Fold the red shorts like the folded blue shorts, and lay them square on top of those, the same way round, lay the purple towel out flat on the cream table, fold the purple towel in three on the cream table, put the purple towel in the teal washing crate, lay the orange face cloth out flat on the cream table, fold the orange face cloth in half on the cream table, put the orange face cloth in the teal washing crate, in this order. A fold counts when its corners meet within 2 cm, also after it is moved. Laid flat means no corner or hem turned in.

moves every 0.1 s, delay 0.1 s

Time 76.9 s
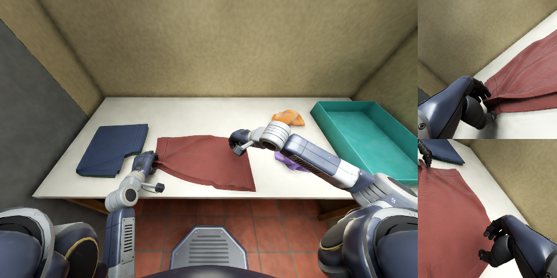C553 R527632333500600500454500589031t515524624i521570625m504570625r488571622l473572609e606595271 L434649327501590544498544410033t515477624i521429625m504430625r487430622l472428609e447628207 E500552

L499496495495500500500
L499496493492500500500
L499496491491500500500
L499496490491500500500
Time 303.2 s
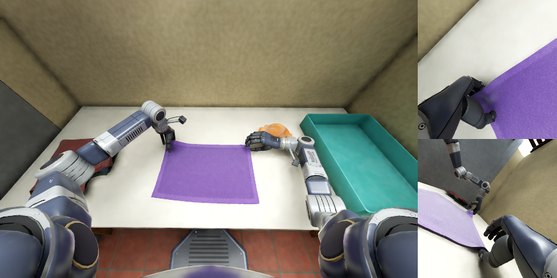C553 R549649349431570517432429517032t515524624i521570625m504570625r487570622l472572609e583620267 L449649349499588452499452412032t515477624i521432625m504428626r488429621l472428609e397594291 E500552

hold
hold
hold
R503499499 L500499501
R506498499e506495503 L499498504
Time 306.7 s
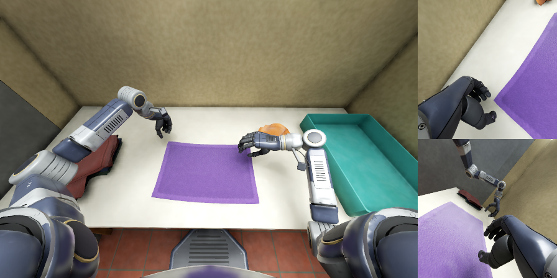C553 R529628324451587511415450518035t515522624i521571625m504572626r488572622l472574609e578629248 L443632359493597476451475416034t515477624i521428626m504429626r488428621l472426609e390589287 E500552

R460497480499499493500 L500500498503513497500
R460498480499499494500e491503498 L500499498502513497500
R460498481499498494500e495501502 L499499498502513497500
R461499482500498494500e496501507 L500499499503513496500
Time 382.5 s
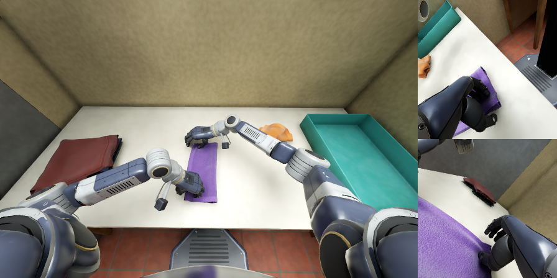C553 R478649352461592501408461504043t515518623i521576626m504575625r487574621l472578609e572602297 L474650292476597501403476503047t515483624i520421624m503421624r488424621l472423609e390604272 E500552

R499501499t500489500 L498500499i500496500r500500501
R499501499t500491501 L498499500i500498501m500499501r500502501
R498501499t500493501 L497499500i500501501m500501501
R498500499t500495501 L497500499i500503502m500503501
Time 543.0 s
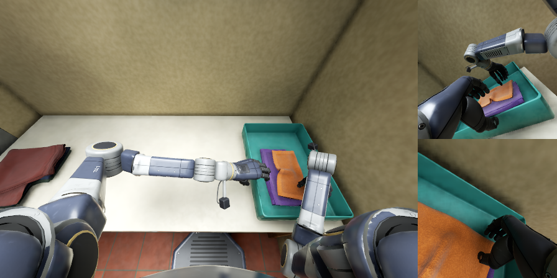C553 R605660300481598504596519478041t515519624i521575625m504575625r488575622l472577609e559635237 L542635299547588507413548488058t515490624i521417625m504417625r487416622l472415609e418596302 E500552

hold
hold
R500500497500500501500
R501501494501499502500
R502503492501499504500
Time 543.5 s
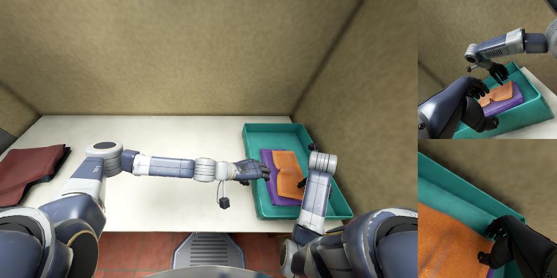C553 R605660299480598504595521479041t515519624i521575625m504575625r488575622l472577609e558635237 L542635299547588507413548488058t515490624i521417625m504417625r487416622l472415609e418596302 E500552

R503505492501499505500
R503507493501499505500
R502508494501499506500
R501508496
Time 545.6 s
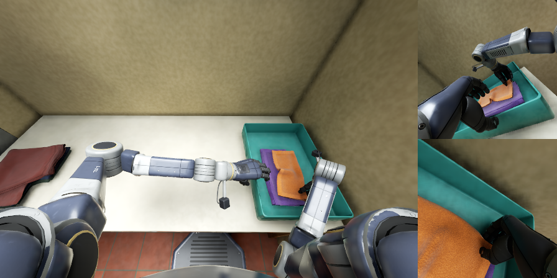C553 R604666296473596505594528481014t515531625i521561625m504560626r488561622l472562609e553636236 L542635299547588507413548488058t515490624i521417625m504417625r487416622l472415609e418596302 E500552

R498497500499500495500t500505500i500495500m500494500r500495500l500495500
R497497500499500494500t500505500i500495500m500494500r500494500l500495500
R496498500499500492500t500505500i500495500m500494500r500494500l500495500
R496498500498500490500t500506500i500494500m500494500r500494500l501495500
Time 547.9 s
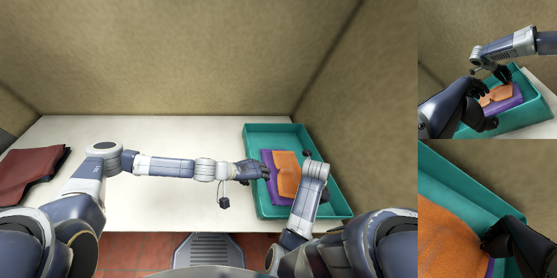C553 R605664296487599501598513484000t516538625i522552626m503551627r488547622l473549609e547636235 L542635299547588507413548488058t515490624i521417625m504417625r487416622l472415609e418596302 E500552

R503499498501496500500
R504499498501496500500
R503499498500496500500
R503499498500496500500
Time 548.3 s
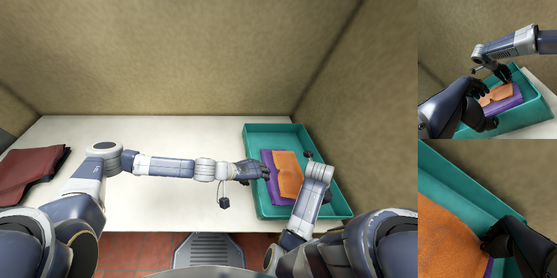C553 R606664295486599501599514491000t517538625i522552626m503551627r488547622l473549609e546636235 L542635299547588507413548488058t515490624i521417625m504417625r487416622l472415609e418596302 E500552

R503499498500496499500
R504499499500496499500
R504500498500496500500
R504500498500496500500
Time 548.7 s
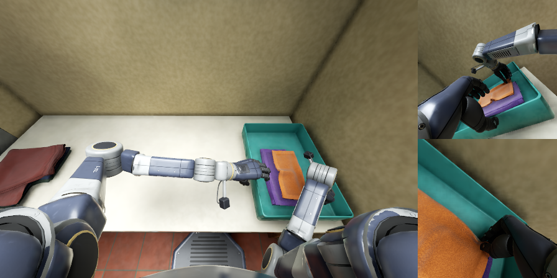C553 R608664295487599500599513496000t517538625i522552626m503551627r488547622l473549609e546636235 L542635299547588507413548488058t515490624i521417625m504417625r487416622l472415609e418596302 E500552

R503499499500496500500
R502499499500497500500
R501499499500498500500
R501499499501498500500
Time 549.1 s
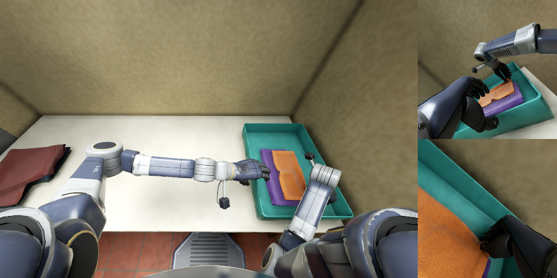C553 R609664295487599499599513501000t517538625i522553626m503551627r488547622l473549609e545636235 L542635299547588507413548488058t515490624i521417625m504417625r487416622l472415609e418596302 E500552

hold
R500500498500499500500
hold
hold
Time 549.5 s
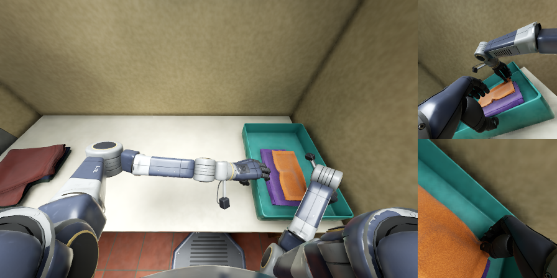C553 R610664294487599499599513503000t517538625i522553626m503551627r488547622l473549609e545636235 L542635299547588507413548488058t515490624i521417625m504417625r487416622l472415609e418596302 E500552

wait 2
R500499499500500499500
hold
R500499498500499498500
hold
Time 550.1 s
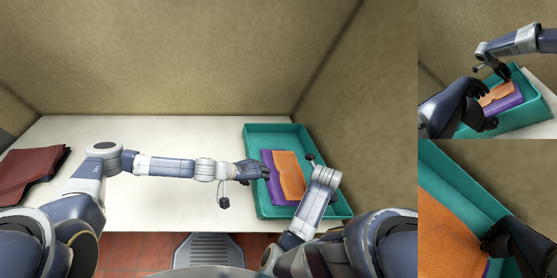C553 R610664294488599499599512503000t517538625i522553626m503551627r488547622l473549609e544636235 L542635299547588507413548488058t515490624i521417625m504417625r487416622l472415609e418596302 E500552

R500499498501499498500
R500499498501498497500
R500499497
R500499497500499498500
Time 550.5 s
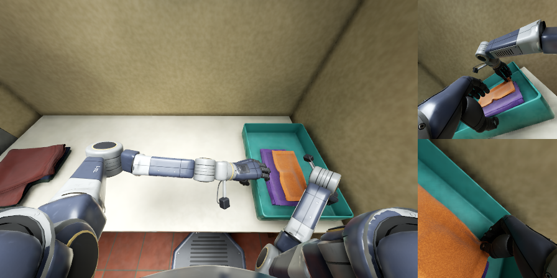C553 R610664294491600499599509505000t517538625i522553626m503551627r488547622l473549609e541636234 L542635299547588507413548488058t515490624i521417625m504417625r487416622l472415609e418596302 E500552

R500499498500499498500
hold
R500499499500499499500
hold
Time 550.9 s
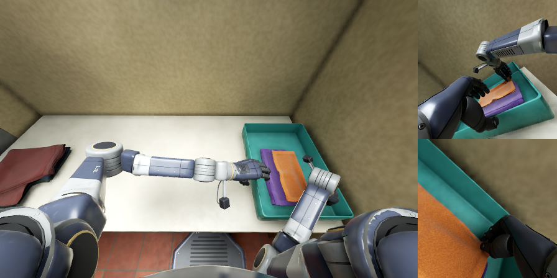C553 R611664293494600499600507507000t517538625i522553626m503551627r488547622l473549609e539635234 L542635299547588507413548488058t515490624i521417625m504417625r487416622l472415609e418596302 E500552

hold
R500500499500500499500t504542477i497476489
R501500499500500498500t502530485i498485493m501493494r499506500l498505501
R502499499501500497500t499505496i499505500m501510500r499518502l498516501
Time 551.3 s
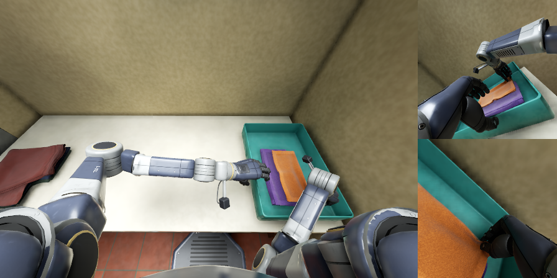C553 R611664293496600499600504507000t517539625i522554627m503551627r487550622l472552610e539635234 L542635299547588507413548488058t515490624i521417625m504417625r487416622l472415609e418596302 E500552

R502499499501500497500t498487499i499516499m501516499r499518500l500522500
R501499499500500497500t498482499i499517498r500517499
R501499500500500497500t499481500i499515498m501514498r501510498
Rt500492500i500506499m500507499l501504499
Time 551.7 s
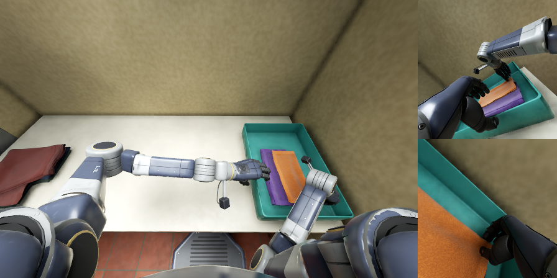C553 R612664293500600499600500507030t515524624i521570625m504567626r487569622l472571609e537635234 L542635299547588507413548488058t515490624i521417625m504417625r487416622l472415609e418596302 E500552

R500499499500500498500i500501501
R501498499500500497500t500501501i500498501l500501500
R501498499501500497500m500499500
R501499499501500497500e493499502
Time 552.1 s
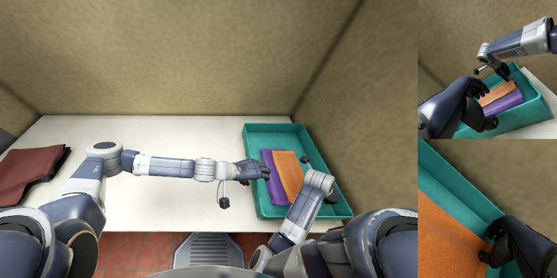C553 R613663293503600500600497507034t515522624i521571626m504571625r488571621l472573609e535635234 L542635299547588507413548488058t515490624i521417625m504417625r487416622l472415609e418596302 E500552

R500499500500500497500
hold
R500499499
hold
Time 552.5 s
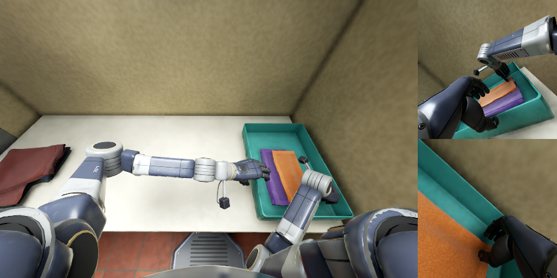C553 R613663294506600499600494507033t515523625i521570626m504570625r488571621l472573609e534635234 L542635299547588507413548488058t515490624i521417625m504417625r487416622l472415609e418596302 E500552

hold
hold
R499496499
R499492499
R499488500501499500500
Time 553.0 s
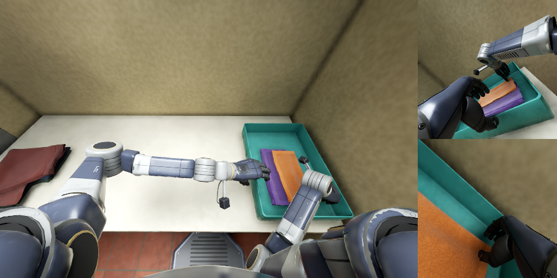C553 R613662294506600500600494507033t515523625i521570626m504570625r488571621l472573609e534635234 L542635299547588507413548488058t515490624i521417625m504417625r487416622l472415609e418596302 E500552

R498486500
R498482500500498500500
R496479501
R493476504500498500500
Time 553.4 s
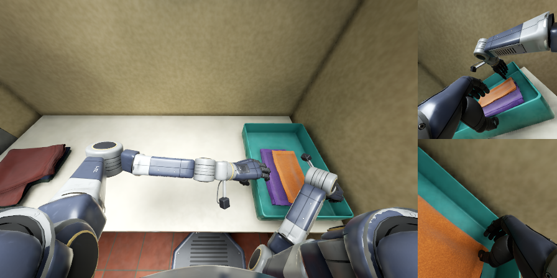C553 R612655294506600500599494509033t515523625i521570626m504570625r488571621l472573609e538635234 L542635299547588507413548488058t515490624i521417625m504417625r487416622l472415609e418596302 E500552

R489474507500497500500
R487474509500496500500
R486476511500495500500
R487479511500494500500
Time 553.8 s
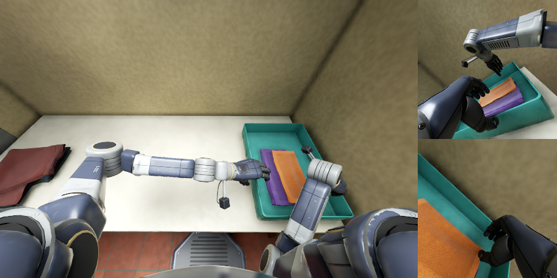C553 R608644298506600501599494514033t515523625i521570626m504570625r488571621l472573609e548636235 L542635299547588507413548488058t515490624i521417625m504417625r487416622l472415609e418596302 E500552

R488482510500494499500
R490486508500495499500
R491489507500496500500
R493492506501497500500
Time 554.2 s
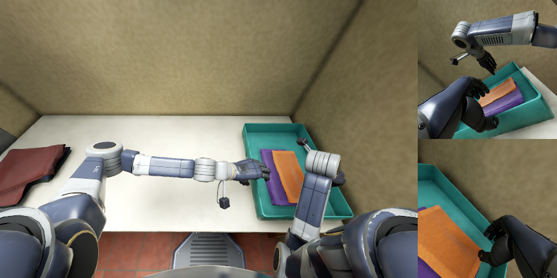C553 R603637303507600501597493522033t515523625i521570626m504570625r488571621l472573609e556635237 L542635299547588507413548488058t515490624i521417625m504417625r487416622l472415609e418596302 E500552

R495494504501497500500
hold
hold
R500499499
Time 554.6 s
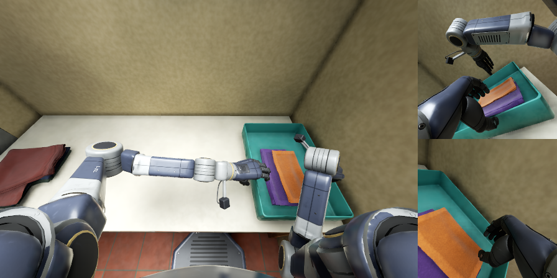C553 R601635304507600502596493526033t515523625i521570626m504570625r488571621l472573609e558635237 L542635299547588507413548488058t515490624i521417625m504417625r487416622l472415609e418596302 E500552

hold
R499499499t500496500i500504500m500504501r500504500l500504500 L499499499t500504500i500496500m500496500r500496500l500496500
R497498500500499499500t500488500i500512500m500513501r500512500l500512500 L496498499500499500500t500512500i500488500m500487500r500487500l501493499
R494497501t500480500i500520500m500518501r500519501l501517499 L493497499500498500500t500520499i500484500m500480500r500482499l501487496
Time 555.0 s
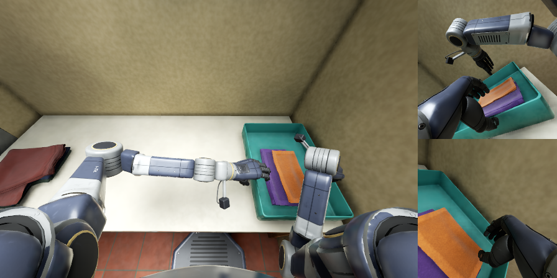C553 R601635305508600502596492526041t515519625i521575626m504575626r488576621l472578610e558635237 L541635299547588507413548488067t515494624i521412625m504412625r487412622l472410609e417596302 E500552

R490495502501497498500t500475500i500525500m500521501r500521500l500519496 L489496499500497500500t500519499i500482499m500481500r500481499l500488495
R488493503501496498500t500477498i500522499m500524499r500524500l500517494e502500499 L486495500500496500500
R485492504501495498500t500484498i500513499m500518499l500512495e503499500 L482494500500496500500l499493496
R483492505501494497500i500507498e501500500 L479493500500495500500r500499500
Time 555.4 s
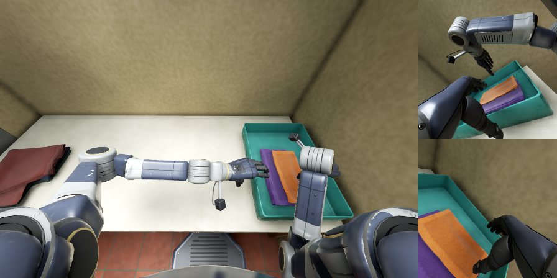C553 R596632307510599503594489531096t515491624i521603625m504603626r487604622l472601604e558635237 L535633300547588509414548483096t515512623i521394624m504394625r487393621l472398604e411598298 E500552

R479491507502493497500l500503498 L476492500500494500500
R476490507502492497500r500501500l499502499 L473491500500493501500
R475489507502492496500 L471491500500493501500
R475490507502492496500 L471492500500493501500
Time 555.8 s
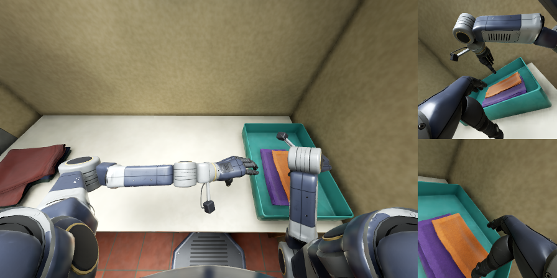C553 R586628310516598508589483542096t515488623i521602625m504606625r487607622l472603603e558635238 L524629301545588514416547474096t515513623i521395624m504394625r487393621l473399604e400600289 E500552

R475491508502491496500 L472493500500493501500
R476491508502492496500 L472493501500493501500
R476492507502492497500 L472495501499493501500
R476493507502492497500e509498508 L472495501499493500500e478492477
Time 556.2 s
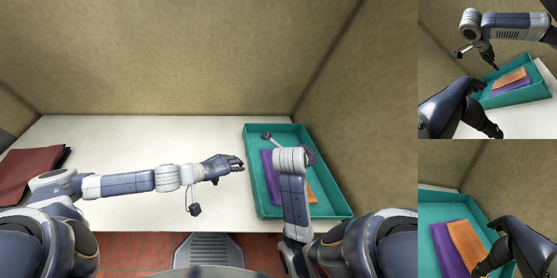C553 R576624315520597513582476552096t515488623i521602625m504606625r487607622l472604602e560635240 L511627302542589519419546465096t515513623i521395624m504394625r487393621l473399604e390599279 E500552

R476494507502492497500e510498509 L472495501500493500500e478490475
R476494507503492497500e508498510 L471496501500493501500e480489475
R476494507503492498500e506498510 L472496501499493501500e481488474
R475494507503492498500e501498510 L472496501499493501500e482486473
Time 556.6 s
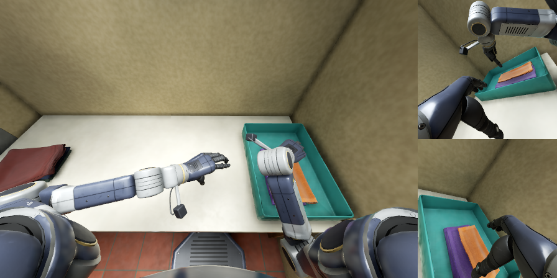C553 R565621319523595519574470561096t515488623i521602625m504606625r487607622l472604602e564634245 L498625303540589523423546455096t515513623i521395624m504394625r487393621l473399604e380594267 E500552

R475495508502491498500e498499509 L471496501500493501500e483484472
R476495507502492498500e499499511 L471496501500492501500e484482471
R475495507503492497500e498499510 L472497501500492501500e486481472
R476496507503492497500e496500509 L472497502500493501500e488481472
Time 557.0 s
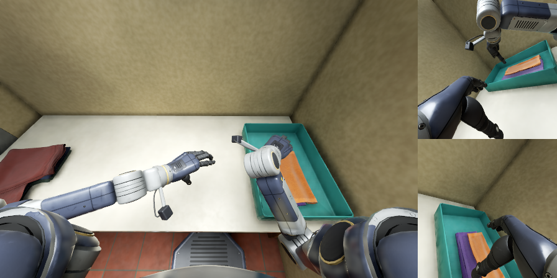C553 R554619323524594525564465568096t515488623i521602625m504606625r487607622l472604602e563634249 L485623304536589527428545446096t515513623i521395624m504394625r487393621l473399604e373587254 E500552

R478496506503493498500e498499510 L475497502499494501500e491481474
R481497505502494499500 L478498501499495501500e493483477
R485498505502494499500 L482499501500496500500e496485481
R487499504502495499500 L486500501500496500500e496488485
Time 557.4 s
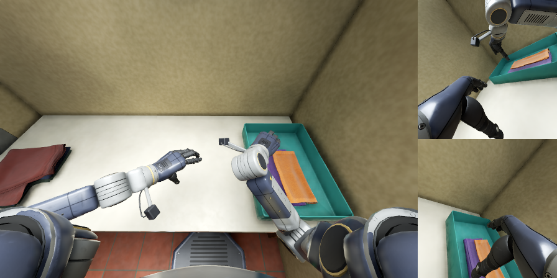C553 R545618326524592531556461573096t515488623i521602625m504606625r487607622l472604602e563633253 L475622306533590529433544440096t515513623i521395624m504394625r487393621l473399604e370579243 E500552

R490499502501497499500 L489500500500497501500e498492489
R494499501501498499500e497501503 L493499499500498500500e499494493
R497499500e496502499 L497499500500499500500e499496497
hold
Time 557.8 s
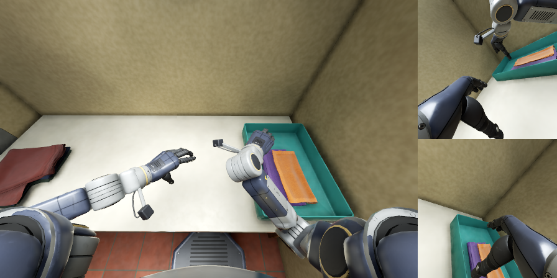C553 R542617328524591533553459575096t515488623i521602625m504606625r487607622l472604602e562633255 L471622306532590530435544438096t515513623i521395624m504394625r487393621l473399604e369576239 E500552

R501500499
hold
hold
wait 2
R502499499 L502499499
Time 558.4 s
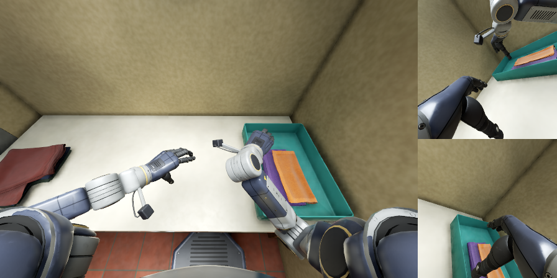C553 R542617328524591533553459574096t515488623i521602625m504606625r487607622l472604602e562633254 L471622306532590530435544438096t515513623i521395624m504394625r487393621l473399604e369576239 E500552

hold
L502499499
hold
hold
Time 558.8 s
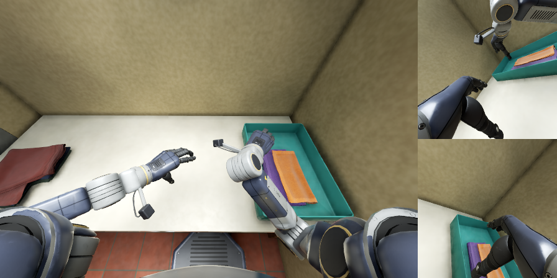C553 R542617328524591533553459574096t515488623i521602625m504606625r487607622l472604602e562633254 L471622306532590530435544438096t515513623i521395624m504394625r487393621l473399604e369577240 E500552

E506498
E527492
E558484
E592476
E618469
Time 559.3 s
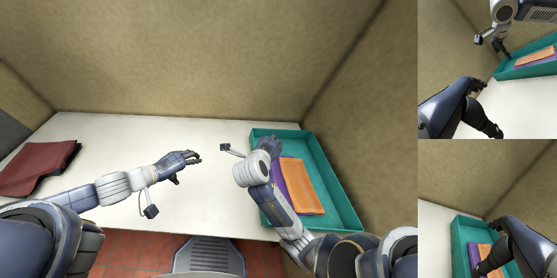C549 R562619315530591527567459562096t515488623i521602625m504606625r487607622l472604602e566634239 L488624309537590523423544453096t515513623i521395624m504394625r487393621l473399604e374578265 E512548

E632465
E630465
R500500498 E615470
E586477
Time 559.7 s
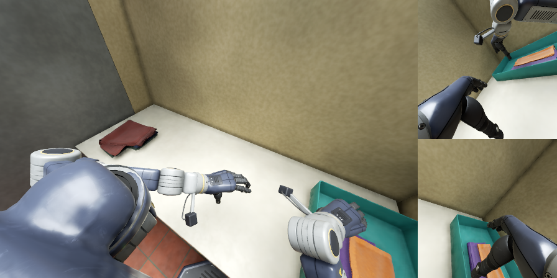C541 R598622264540591507590459517096t515488623i521602625m504606625r487607622l472604602e561638198 L533627298544590500410544501096t515513623i521395624m504394625r487393621l473399604e413582322 E544540

E551487
hold
hold
hold
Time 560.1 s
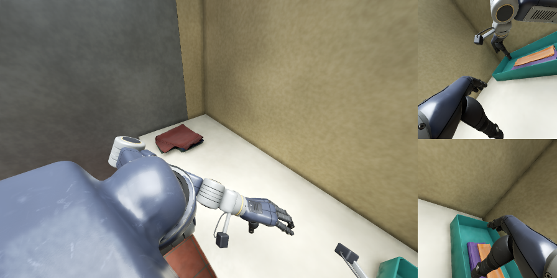C538 R603623246541591500591459501096t515488623i521602625m504606625r487607622l472604602e555639186 L545628290543590492412544517096t515513623i521395624m504394625r487393621l473399604e431583334 E554537

hold
hold
hold
hold
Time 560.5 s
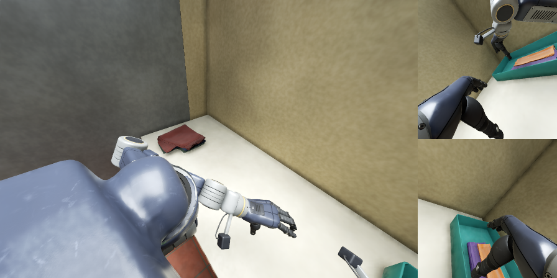C538 R603623245541591500591459500096t515488623i521602625m504606625r487607622l472604602e555639186 L545628290543590492412544517096t515513623i521395624m504394625r487393621l473399604e431583334 E554537

hold
hold
hold
hold
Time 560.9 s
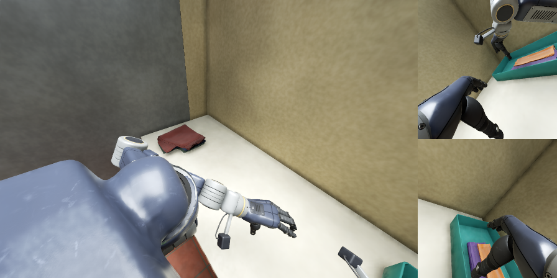C538 R603623245541591500591459500096t515488623i521602625m504606625r487607622l472604602e555639186 L545628290543590492412544517096t515513623i521395624m504394625r487393621l473399604e431583334 E554537

done
